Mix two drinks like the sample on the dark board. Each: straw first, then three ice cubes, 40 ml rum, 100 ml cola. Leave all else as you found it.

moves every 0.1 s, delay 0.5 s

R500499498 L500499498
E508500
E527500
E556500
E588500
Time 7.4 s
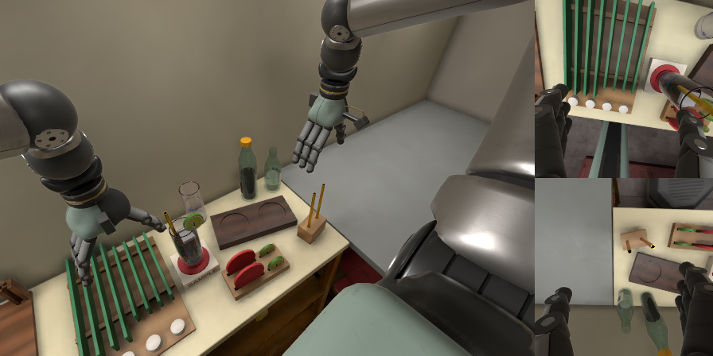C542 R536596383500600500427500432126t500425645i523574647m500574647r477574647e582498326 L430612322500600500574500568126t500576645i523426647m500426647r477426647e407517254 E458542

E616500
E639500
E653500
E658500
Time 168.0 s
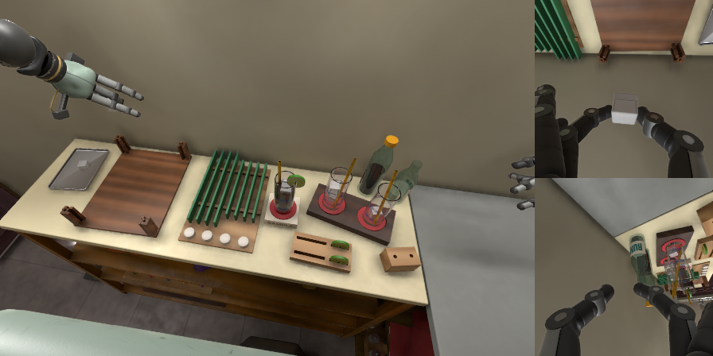C552 R653620351444571543439500421023t500479645i523602629m500520647r477601630e644545258 L404604394521586547405507531023t500522644i523414642m500481646r477421645e371552290 E508552

L566495490500507500500e525498526
L567496489500507500500e526496527
L566497488500507500500e530490526
L567498487500507499500e532488525
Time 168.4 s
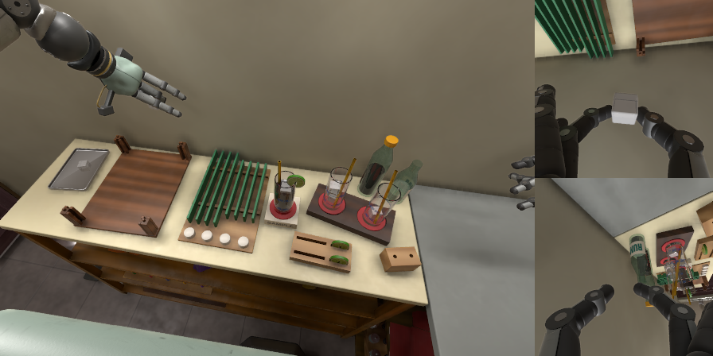C552 R653620351444571543439500421023t500479645i523602629m500520647r477601630e644545258 L434602393526586545409506541023t500522644i523414642m500481646r477421645e378552300 E508552

L566498486501507500500
L565498485501507500500
L565498483500507500500e541493523
L565500482500507500500e545486521
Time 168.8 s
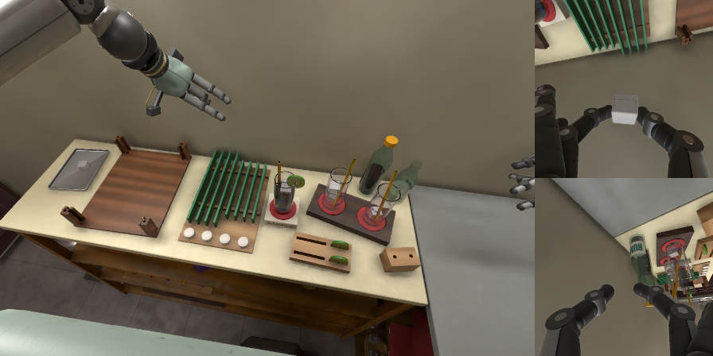C552 R653620351444571543439500421023t500479645i523602629m500520647r477601630e643545258 L464601389530586542414505550023t500522644i523414642m500481646r477421645e389550311 E508552

L564500482500507500500e545490518
L563501480500507500500e548496516
L563501479500508500500
L563502477501508500500
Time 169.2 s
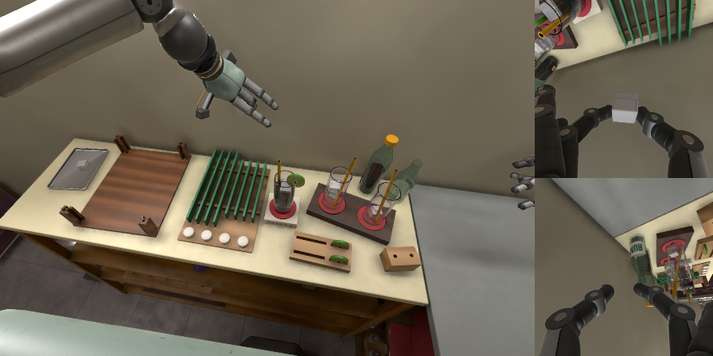C552 R653620351444571543439500421023t500479645i523602629m500520647r477601630e643545258 L493600383534586539419505559023t500522644i523414642m500481646r477421645e405546321 E508552

L563503475501508500500
L562505474500508500500
L560506473500509500500
L560508471501510500500
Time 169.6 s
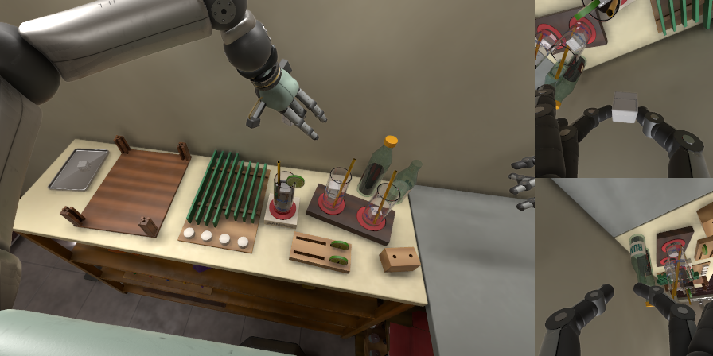C552 R653620351444571543439500421023t500479645i523602629m500520647r477601630e643545258 L522601376537586535426504567023t500522644i523414642m500481646r477421645e425543328 E508552

L559510468501510500500e553500493
L554515467501511500500e548506491
L546521467501513500500e541516491
L535529471500513500500
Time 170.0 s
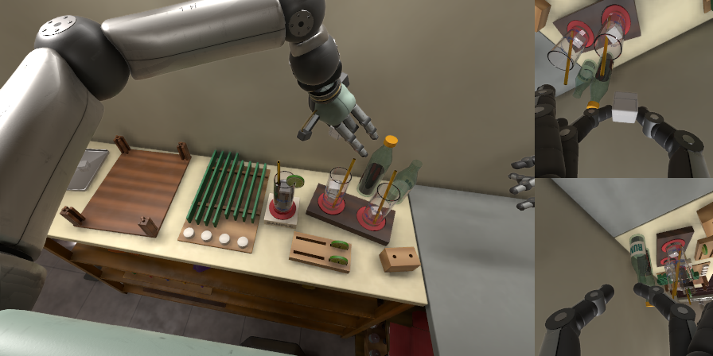C552 R652620351444571543439500421023t500479645i523602629m500520647r477601630e643545258 L549603365540586530435504576023t500522644i523414642m500481646r477421645e448544330 E508552

L520534479500512499500
L508535488500509499500
L500532495500506500500
L498521497
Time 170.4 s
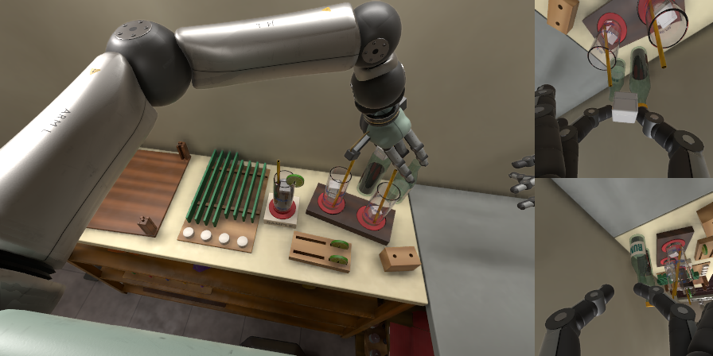C552 R652619351444571543439500421023t500479645i523602629m500520647r477601630e643545258 L573609352544586524449502586023t500522644i523414642m500481646r477421645e468546327 E508552

L498509498
hold
L499499499
hold
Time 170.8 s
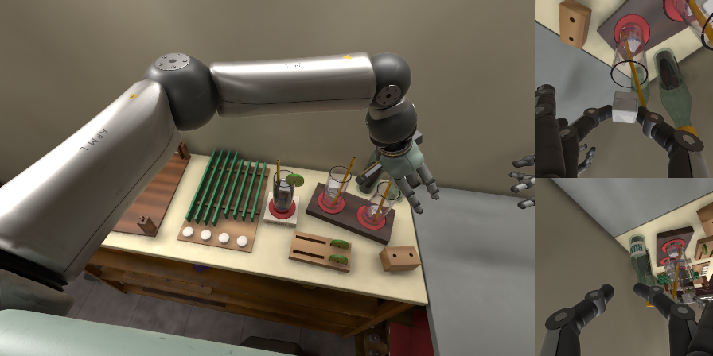C552 R652619351444571543439500421023t500479645i523602629m500520647r477601630e643545257 L580624346547586518461502592023t500522644i523414642m500481646r477421645e472554326 E508552

hold
hold
L496498499
L496498499
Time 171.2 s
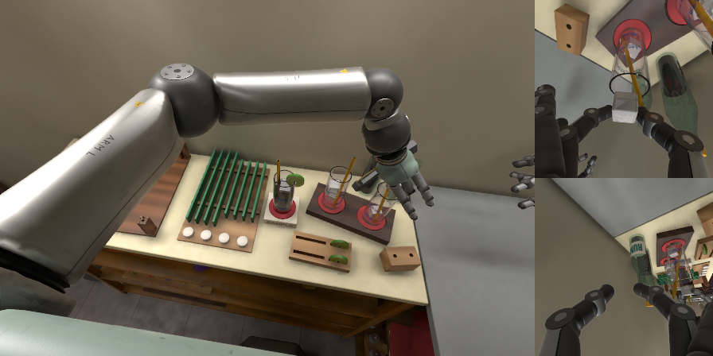C552 R652619351444571543439500421023t500479645i523602629m500520647r477601630e643545258 L580627346547586517462502592023t500522644i523414642m500481646r477421645e472556326 E508552

hold
hold
L497504500
L496510500
L496512500
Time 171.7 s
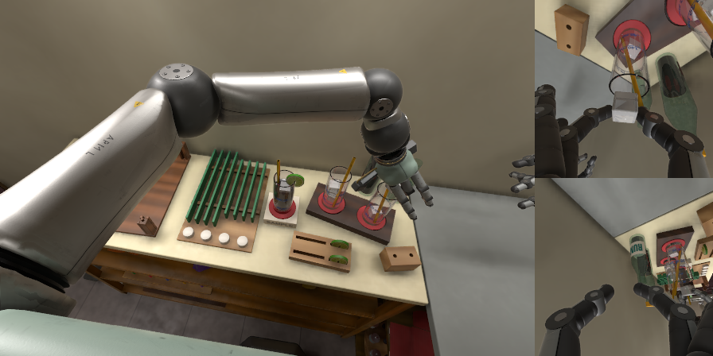C552 R652619351444571543439500421023t500479645i523602629m500520647r477601630e643545258 L579627346547586517462502592023t500522644i523414642m500481646r477421645e471556326 E508552

L497511499
L498506499
L499501499
hold
Li500499499m500513496r500501500
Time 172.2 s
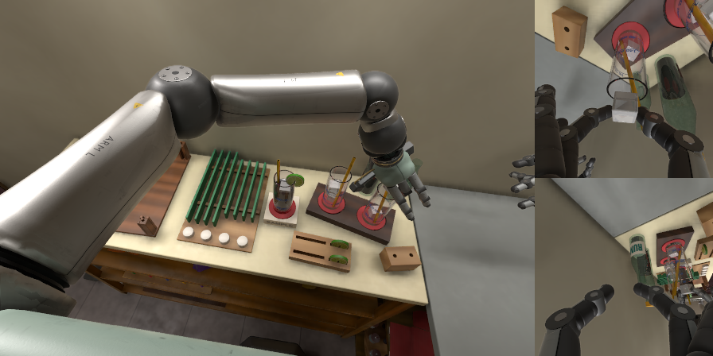C552 R652619351444571543439500421023t500479645i523602629m500520647r477601630e643545258 L578630347547586517462502592023t500522644i523414642m500481646r477421645e471558327 E508552

hold
hold
Lt500495498i500500501m500507498
Lt500501500m500501500r500499500
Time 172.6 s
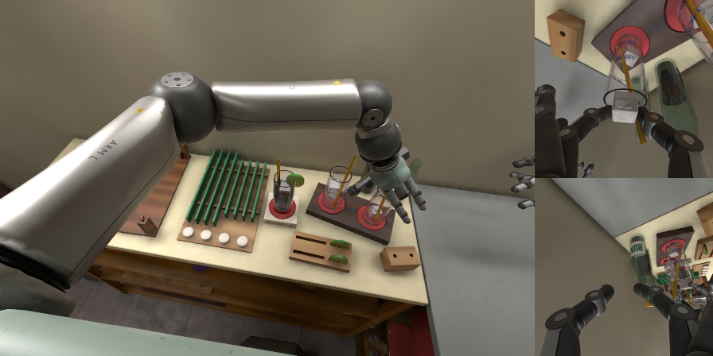C552 R652619351444571543439500421023t500479645i523602629m500520647r477601630e643545258 L578632347547586517462502592023t500522644i523414642m500481646r477421645e471559326 E508552

Lm500500499
Lt500501500m500500499
Lt500501500m500500499
Lt500502500i500499499m500499500
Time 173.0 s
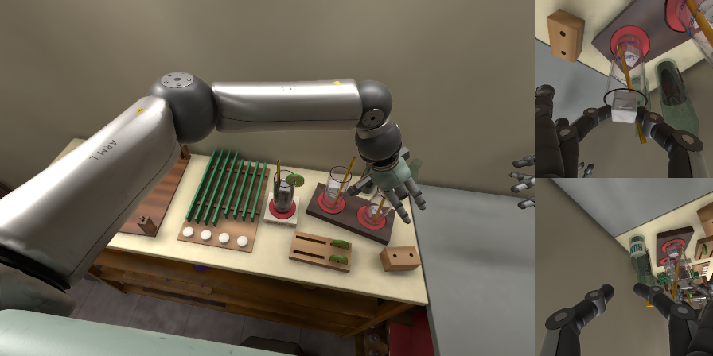C552 R652619351444571543439500421023t500479645i523602629m500520647r477601630e643545258 L578632347547586517462502592024t500522644i523413641m500480646r477422645e471559326 E508552

Lt500505500i500497498m500495500r500499499
Lt500508500i500495497m500492500r500488493
Lt500506500i500488492r500486492
Lr500486492
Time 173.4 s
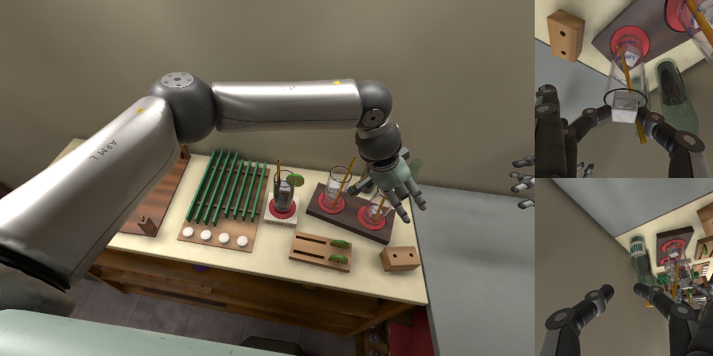C552 R652619351444571543439500421023t500479645i523602629m500520647r477601630e643545258 L578632347547586517462502592027t500524645i523415643m500479646r477421645e471559326 E508552

Li500487490r500488492
Lr500490493
Li500493494r500492493
hold
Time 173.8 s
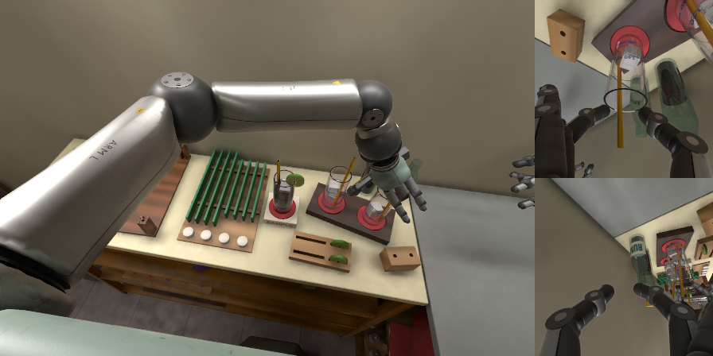C552 R652619351444571543439500421023t500479645i523602629m500520647r477601630e643545258 L578632347547586517462502592040t500530645i523410639m500472646r477411639e471559326 E508552

Li500496496r500498498
hold
Lr500498498
L499492499t500501500i500496496r500496496
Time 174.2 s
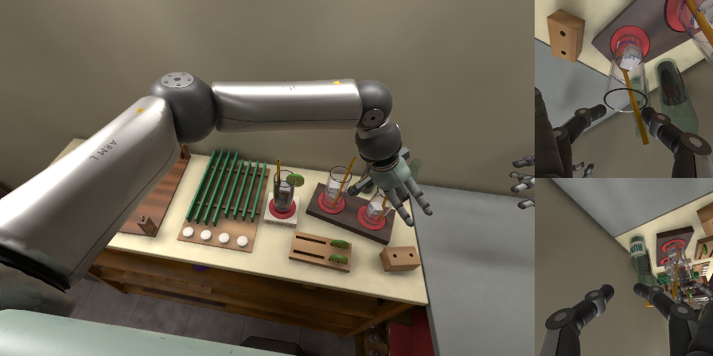C552 R652619351444571543439500421023t500479645i523602629m500520647r477601630e643545258 L578632347547586517462502592042t500531645i523401633m500471646r477400631e471559326 E508552

L499481499i500496496
L496470499502504502500r500496496
L492462500504510506500
L485462502505514509500
L473469505505515510500
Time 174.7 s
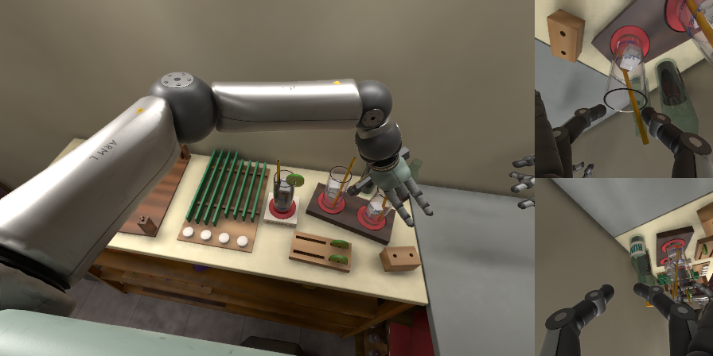C552 R652619351444571543439500421023t500479645i523602629m500520647r477601630e643545258 L578632347547587517462502592042t500531645i523401632m500471646r477401633e471559327 E508552

L458477509505515510500
L445482512505515510500r500496496
L436486514505515510500e461472504
L433490514504514509500e457472502
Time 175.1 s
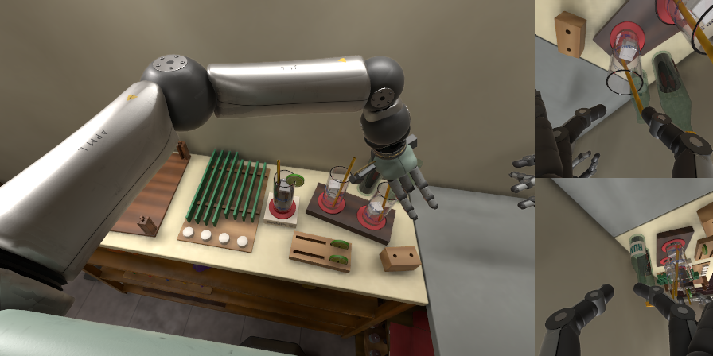C552 R652619351444571543439500421023t500479645i523602629m500520647r477601630e643545258 L575617347543589516474495596043t500531645i523401632m500471646r477402633e471548326 E508552

L432492514504512508500e455479500
L433494513504511508500r500494494e456481497
L433495514503511507500e456479493
L433496514503510507500e456483491
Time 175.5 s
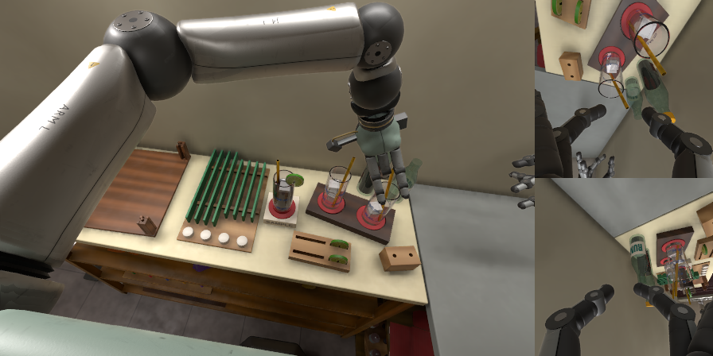C552 R652619351444571543439500421023t500479645i523602629m500520647r477601630e643545258 L557610351534593514495487599043t500531645i523401632m500471646r477402633e457536328 E508552

L432497514503509507500r500496496
L433497515503509506500
L432498515503509506500
L433499514503509506500
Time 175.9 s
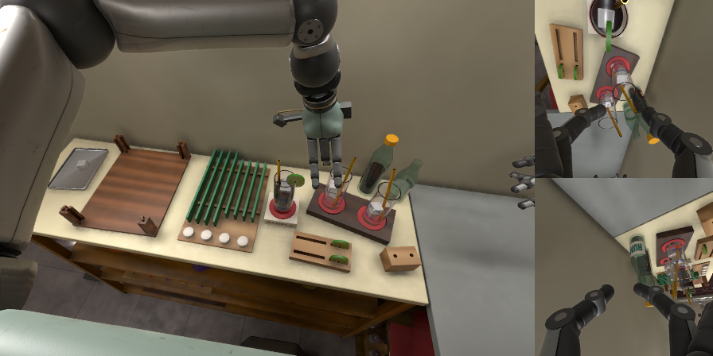C552 R652619351444571543439500421023t500479645i523602629m500520647r477601630e643545258 L528607357525596515515481597043t500531645i523401632m500471646r477402633e437527327 E508552

L433500513503509506500e465497484
L432499514503509506500r500496496
L433499514503509506500
L432500515503508506500
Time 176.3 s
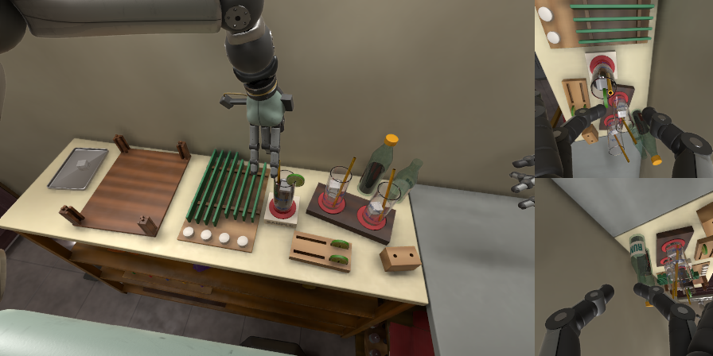C552 R652619351444571543439500421023t500479645i523602629m500520647r477601630e643545258 L499606364519597516530479593043t500531645i523401632m500471646r477401633e416524321 E508552

L433501515503508506500
L432502514503508506500r500496496e476503483
L432502514503509506500e478503483
L433502514503509506500e481504484
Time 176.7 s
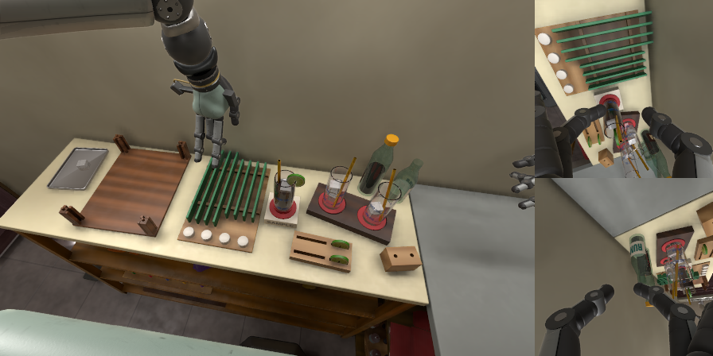C552 R653619351444571543439500421023t500479645i523602629m500520647r477601630e643545258 L466606371512598518547479586043t500531645i523401632m500471646r477402633e400524313 E508552

L433503514503509506500e483506486
L432503514504509506500r500494494e484508487
L432505514504509507500
L433507514504509507500r500496496
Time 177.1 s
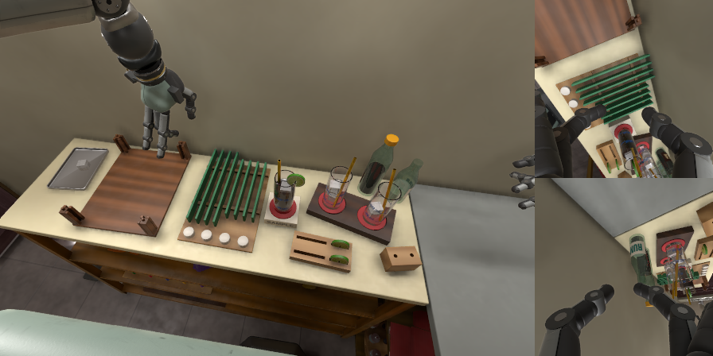C552 R653619351444571543439500421023t500479645i523602629m500520647r477601630e643545258 L441607376507598520557480580043t500531645i523401632m500471646r477402633e388526304 E508552

L433507514504509507500r500496496
L434508514503510507500
L435510513503510507500r500496496
L436512514504511507500
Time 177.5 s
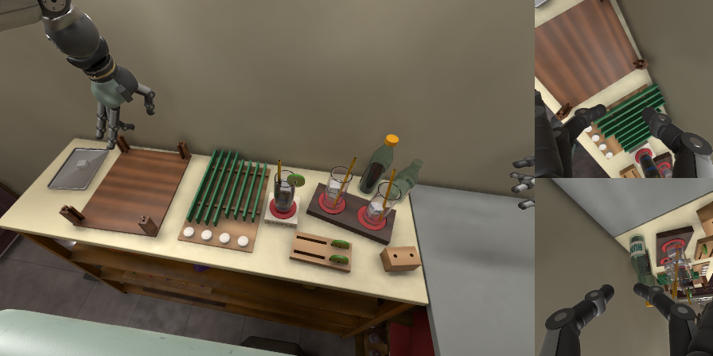C552 R653619351444571543439500421023t500479645i523602629m500520647r477601630e643545258 L412608382502597524569481570043t500531645i523401632m500471646r477402633e380530298 E508552

L436516513505512508500
L437521513505512508500
L441528512505513509500r500496496
L447536511506514510500
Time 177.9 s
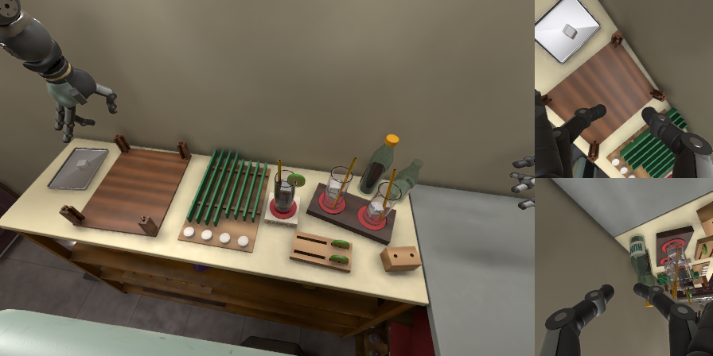C552 R653619351444571543439500421023t500479645i523602629m500520647r477601630e644545258 L383612389496596528580486558043t500531645i523401632m500471646r477402633e377533295 E508552

L457545509506515509500
L470552506505514509500
L482559504505512508500r500494494
L493560501505510506500
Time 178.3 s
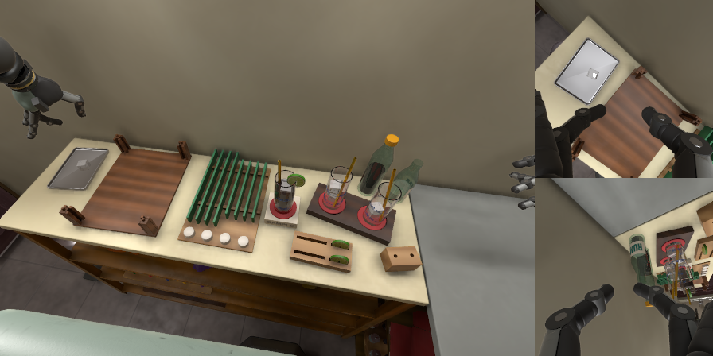C552 R653619351444571543439500421023t500479645i523602629m500520647r477601630e644545258 L355620395491593535590492543043t500531645i523401632m500471646r477402633e378539298 E508552

L499556499504508505500
L502544499503505503500r500496496
L503527499
L503512499
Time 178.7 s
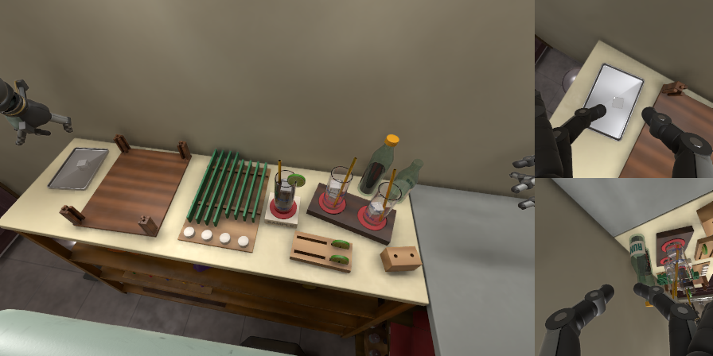C552 R653619351444571543439500421023t500479645i523602629m500520647r477601630e644545258 L337640398487589543597503522043t500531645i523401632m500471646r477402633e380553302 E508552

L502502499500500500500
hold
Lr500496496
L502505497501497500500e505504503
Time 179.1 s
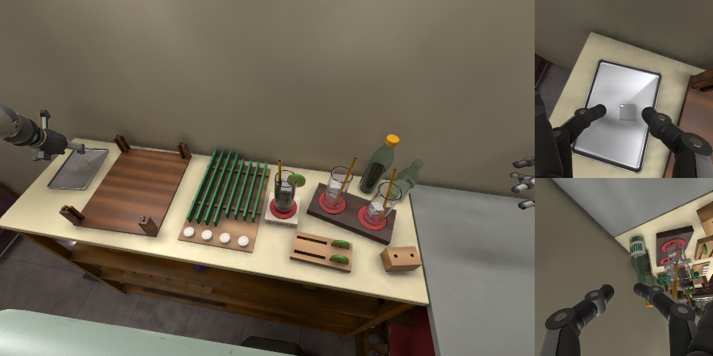C552 R653619351444571543439500421023t500479645i523602629m500520647r477601630e644545258 L336661398486587548599509513043t500531645i523401632m500471646r477401632e384566304 E508552

L504515496501492500500
L505521496500491500500
L503522497r500496496
L501514499
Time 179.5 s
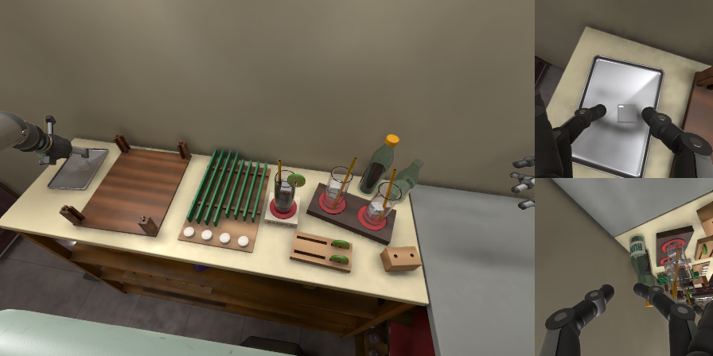C552 R653619351444571543439500421023t500479645i523602629m500520647r477601630e644545258 L336663399486586548599509512043t500531645i523401632m500471646r477402633e384567304 E508552

L500506498
L500500498
Lr500496496
Lr500494494
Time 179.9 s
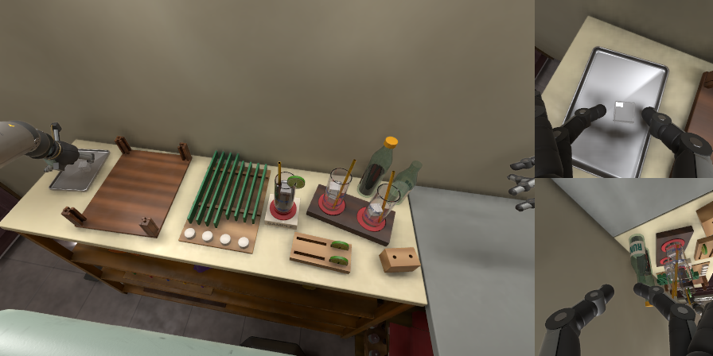C552 R653621351444571543439500421023t500479645i523602629m500520647r477601630e644546258 L337672398482586547597509522043t500531645i523401632m500471646r477402633e388574306 E508552

hold
hold
L502498498r500496496
L503498498
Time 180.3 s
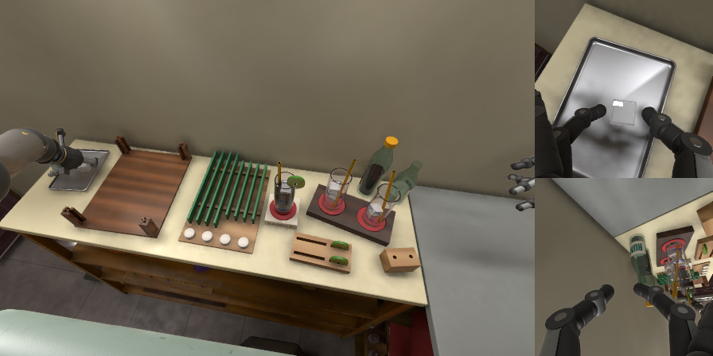C552 R653620351444571543439500421023t500479645i523602629m500520647r477601630e644546258 L337675398482586547597509522043t500531645i523401632m500471646r477402633e390577306 E508552

Lr500496496
Lr500496496
Lr500496496
Li500497497
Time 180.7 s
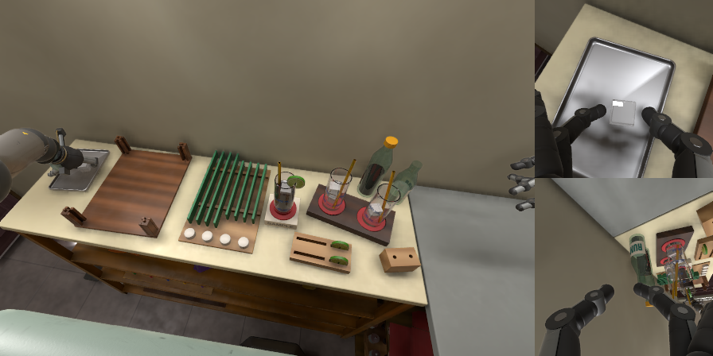C552 R653620351444571543439500421023t500479645i523602629m500520647r477601630e644546258 L337674398481586547597509522043t500531645i523401632m500471646r477401632e389576306 E508552

Lt500496500m500503500
Lt500493500m500507500
Lt500489500m500510500
Lt500488500i500496496m500511500
Lt500498500m500502500r500496496
Lt500496499i500497498m500507498r500497498
Lt500493497i500501501m500513495r500501501
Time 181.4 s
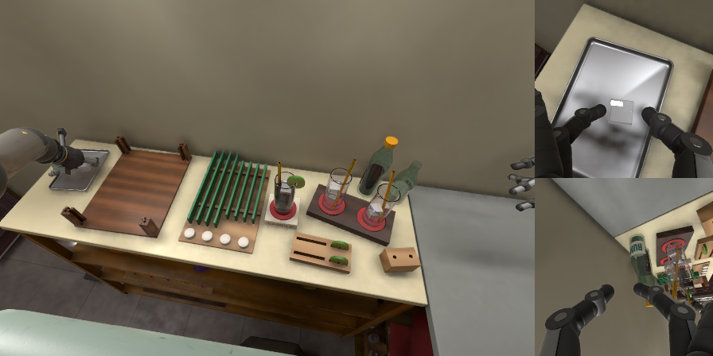C552 R653620351444571543439500421023t500479645i523602629m500520647r477601630e644546258 L338674398482586547597509522041t500530645i523401633m500472646r477402633e389576306 E508552

Lt500490496i500504503m500516494r500504503
Lt500489496i500507506m500515495r500507506
Li500507505r500507505
Lt500490497i500507505r500507505
